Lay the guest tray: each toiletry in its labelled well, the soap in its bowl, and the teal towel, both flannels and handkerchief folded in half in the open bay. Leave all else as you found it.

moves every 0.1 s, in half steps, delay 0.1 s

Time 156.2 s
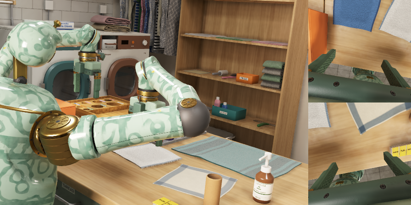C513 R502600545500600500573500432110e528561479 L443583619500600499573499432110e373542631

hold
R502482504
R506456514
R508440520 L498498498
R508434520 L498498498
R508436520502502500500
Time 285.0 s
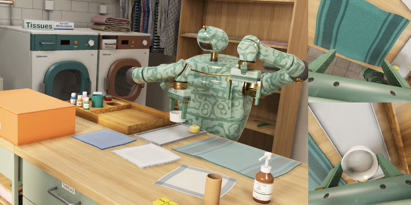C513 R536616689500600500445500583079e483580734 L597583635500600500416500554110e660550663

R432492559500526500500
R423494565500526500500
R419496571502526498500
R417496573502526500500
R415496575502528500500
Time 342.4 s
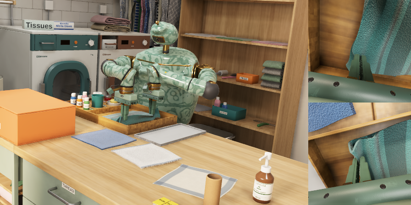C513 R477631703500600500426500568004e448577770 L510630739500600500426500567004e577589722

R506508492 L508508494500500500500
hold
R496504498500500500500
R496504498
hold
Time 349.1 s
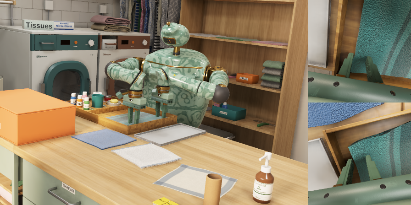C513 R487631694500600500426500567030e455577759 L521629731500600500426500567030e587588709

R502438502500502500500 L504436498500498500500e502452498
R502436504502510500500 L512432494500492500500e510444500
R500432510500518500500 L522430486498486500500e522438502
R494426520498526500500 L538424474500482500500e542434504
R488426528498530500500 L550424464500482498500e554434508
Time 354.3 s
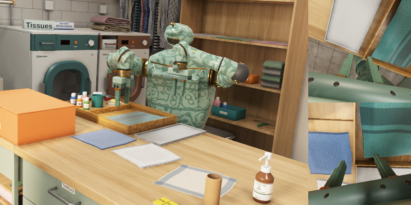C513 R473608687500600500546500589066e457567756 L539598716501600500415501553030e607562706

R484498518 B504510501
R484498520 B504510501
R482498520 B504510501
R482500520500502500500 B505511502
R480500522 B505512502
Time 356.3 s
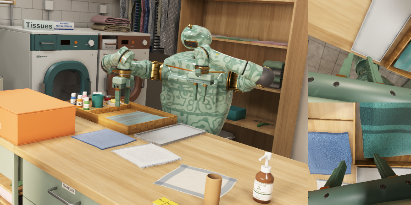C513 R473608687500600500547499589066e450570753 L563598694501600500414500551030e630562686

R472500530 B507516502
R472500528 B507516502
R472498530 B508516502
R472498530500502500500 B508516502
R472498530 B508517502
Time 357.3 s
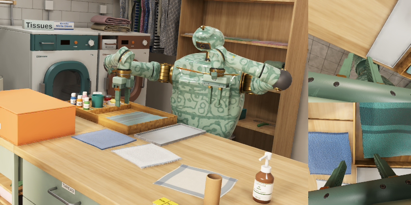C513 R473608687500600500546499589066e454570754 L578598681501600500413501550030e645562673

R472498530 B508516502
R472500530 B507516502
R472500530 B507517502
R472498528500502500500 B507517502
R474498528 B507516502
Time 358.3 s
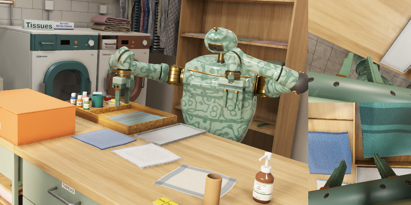C513 R474608687500600500546500589066e461571756 L593598668500600500413500549030e661562661

R472500526 B507514501
R474500526 B507514501
R476498526 B506514502
R478498526 B506514502
R478498526 B506514502
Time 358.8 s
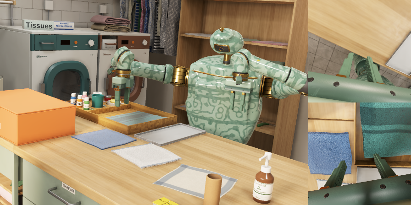C513 R473608687501600500546500589066e466572756 L600598662501600500412501548030e667562656

R478500524 B506514501
R478500522500502500500 B506513501
R480498522 B506512501
R480498522 B506512502
R480500522 B505512502
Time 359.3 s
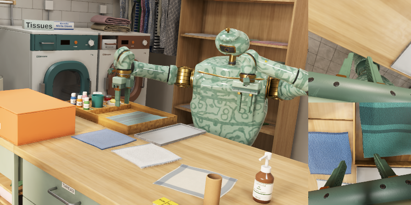C513 R473608687501600500547500588066e471572757 L606598657501600500412501548030e674562651

R482500520 B505511502
R482498520 B505511501
R482500520 B505510501
R484500518 B504510501
R486498516 B504509501
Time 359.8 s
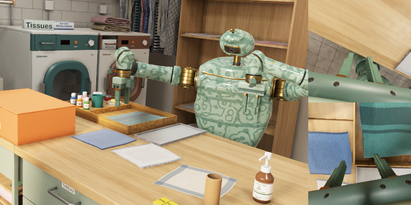C513 R473608687501600500546499589066e475573756 L611598652501600500412501547030e679562647

R486498516500502500500 B504509501
R486498514 B504508501
R486500514 B503508501
R488500514 B503507501
R488498514 B503507501
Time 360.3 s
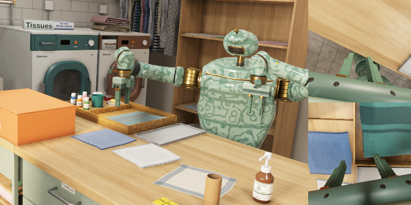C513 R474608687501600500547499588066e479574756 L615598649501600500412501547030e683562644

R490498512 B503506501
R490500510 B503506500
R492500510 B502505500
R492498508 B502504501
R494498508 B502504501
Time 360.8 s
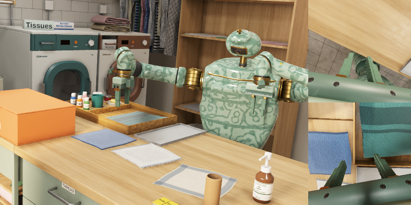C513 R474608687501600500547499589066e481574756 L618598647501600500412501547030e686562642

R496500506 B501503500
R496500504 B501503500
R496498506
B501502500
L500500500
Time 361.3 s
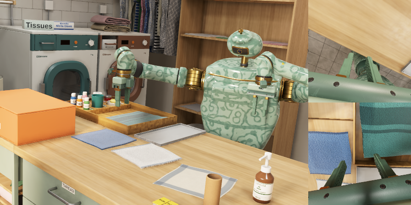C513 R473608687501600500546499589066e483574755 L619598646501600500412501547030e688562641

hold
hold
hold
R494502480500504500500
R486504456500508500500
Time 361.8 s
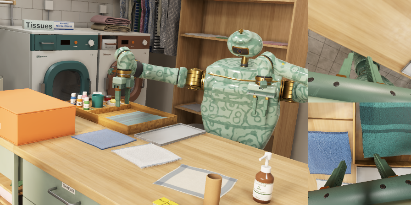C513 R473608687501600500547499588066e483574755 L620598646501600500412501547030e688562640

R479508436500512500500
R473510424500514500500
R473510418498516502500
R473510414498516502500
R473508414498516502500
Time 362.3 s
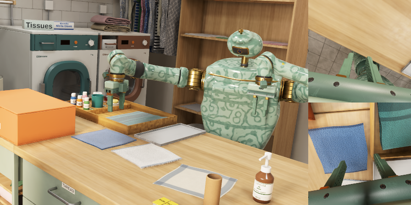C513 R467610668501600500557499582066e484572738 L620598646501600500412501547030e688562640

R471508416498516502500
R477508432498512502500
R482506452500508502500
R490502474500506502500
hold
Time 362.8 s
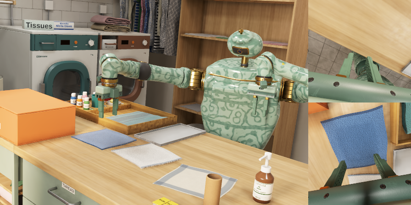C513 R461613651501600501565499576066e492570716 L620598646501600500412501547030e688562640

hold
hold
R500498502
hold
R502496502
hold
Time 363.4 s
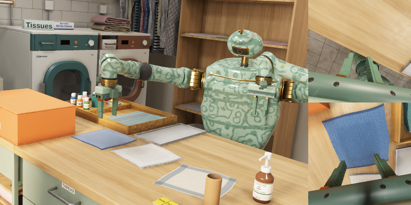C513 R461613650500600500566500575066e493570714 L620598646501600500412501547030e688562640

hold
hold
R494530510
R488562520498498500500
R484582522
R488584516
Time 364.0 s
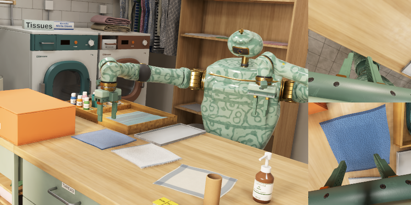C513 R460619652500600500566500575066e491574717 L620598646500600500412500547030e688562640

R496572508
R500558504
R500540502
R500528502
R502516500
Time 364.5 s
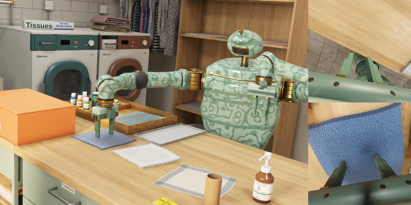C513 R458636654500600500565500576066e489583720 L620598646501600500412501547030e688562640

hold
R500506500
hold
R500506500
hold
R500506500500498500497
hold
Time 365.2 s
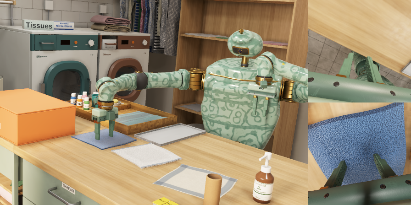C513 R459638654500600499565500576066e489583720 L620598646501600500412501547030e688562640

R500506500500500500497
hold
R500506500500500500497
hold
R500506500500500500497
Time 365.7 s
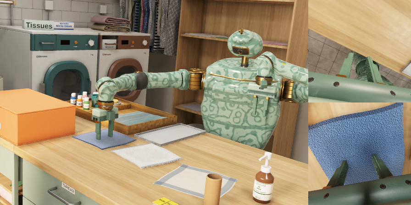C513 R459638654500600499565500576058e489583720 L620598646500600500412501547030e688562640

hold
R500506500500500500497
hold
R498506500500500500497
hold
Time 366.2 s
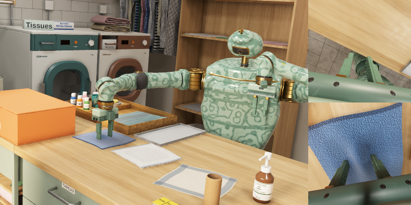C513 R459638654500600499565500576052e489583720 L620598646500600500412501547030e688562640

R500506500500500500497
hold
R500506500500500500497
hold
R498506500500500500497
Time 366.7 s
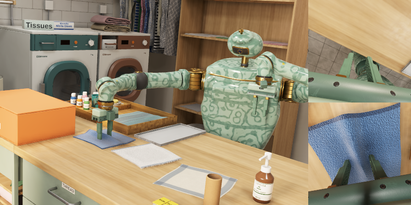C513 R459638654501600499565500576044e489583720 L620598646500600500412501547030e688562640

hold
R500506502500500502497
hold
R500506500502500500497
hold
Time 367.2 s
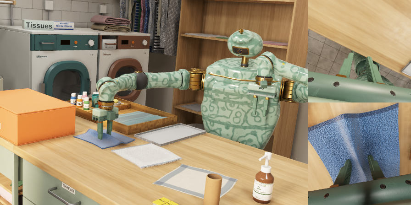C513 R459638654500600499565501576038e489583721 L620598646501600500412501547030e688562640

R498506500500500500497
hold
R498506502500500500497
hold
R500506502500500500497
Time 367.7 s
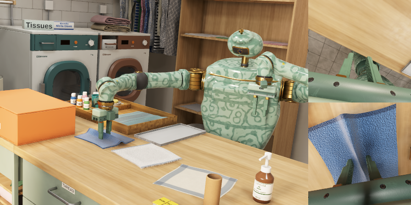C513 R459638654500600499565500576030e489583720 L620598646500600500412501547030e688562640

hold
R498506500500500500497
hold
R498506500502498500497
hold
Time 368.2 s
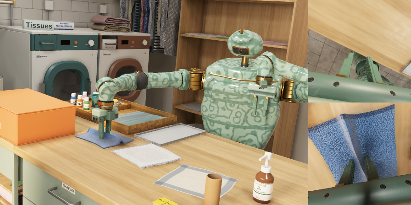C513 R459638654500600499565500576025e489583720 L620598646500600500412500547030e688562640

R500506502500500500497
hold
R500506502500500500497
hold
R498506500500500500497
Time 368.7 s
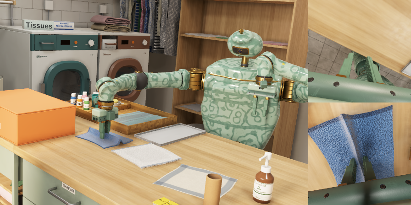C513 R459638654500600499565500576017e489583720 L620598646500600500412501547030e688562640

hold
R500506500502500500497
hold
R500506502500500500497
hold
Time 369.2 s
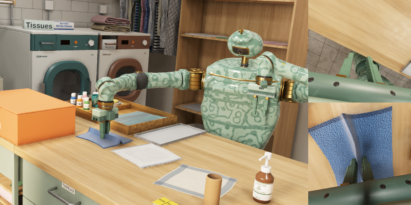C513 R459638654500600500565500576012e489583720 L620598646500600500412501547030e688562640

R498506500500500500497
hold
hold
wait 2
R498500502500500500504
R498494502
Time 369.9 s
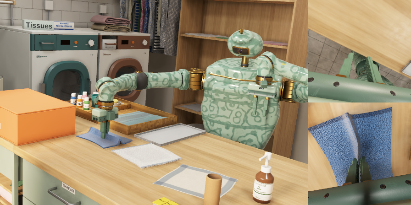C513 R459638654500600499565500576005e489583720 L620598646500600500412501547030e688562640

R498484502502500502500
R500472502
R502462502
R502458500
R502454502
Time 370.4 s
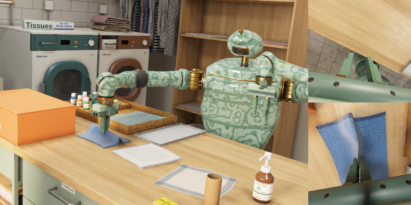C513 R458632654499600500565500576005e489581720 L620598646501600500412501547030e688562640

R502450502
R502442504
R504438502
R504434504
R504432504
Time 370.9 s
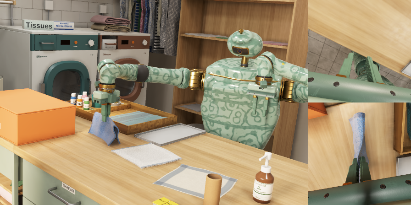C513 R459617655499600500565500576005e490574720 L620598646501600500412501547030e688562640

R502440504
R502454502
R502476502
hold
hold
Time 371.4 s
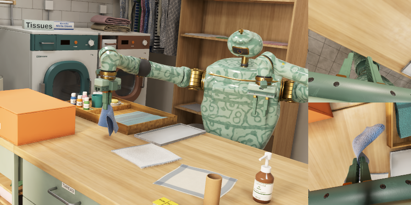C513 R459606655499600500565500576005e492566718 L620598646501600500412501547030e688562640

hold
hold
hold
R502500500
hold
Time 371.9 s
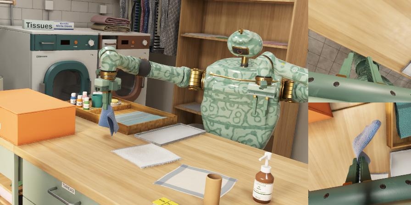C513 R459606655499600500565500576005e492566718 L620598646501600500412501547030e688562640

hold
hold
hold
hold
hold
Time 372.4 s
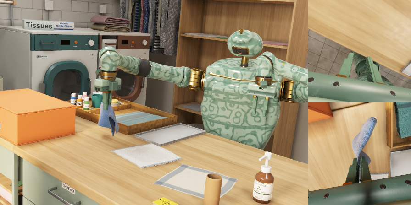C513 R459606655499600500565500576005e492566718 L620598646501600500412501547030e688562640

hold
hold
hold
hold
hold
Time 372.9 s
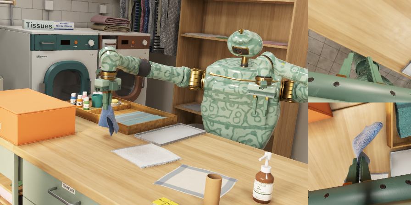C513 R459606655499600500565500576005e492566718 L620598646501600500412501547030e688562640

hold
hold
hold
hold
hold
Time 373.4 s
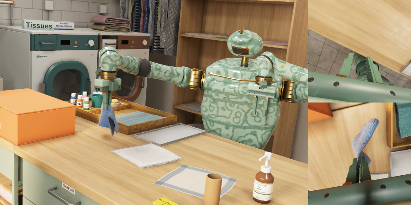C513 R459606655499600500565500576005e492566718 L620598646501600500412501547030e688562640

hold
hold
hold
hold
hold
